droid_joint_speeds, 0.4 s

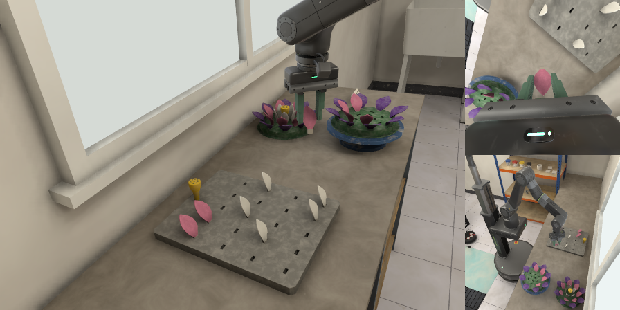R joints 14 37 81 -2 60 38, 555 -194 186, 3 -3 -100, 78 63 0, 35. Torso joints 469. Base. Camera 302 566 547, 46 -73 -50, -87 -49 -8

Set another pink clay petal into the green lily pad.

[0.52, 0.11, -0.18, -0.05, 0.05, 0.40, 0.74, 0.000, 0.000, 0.000, 0.000]
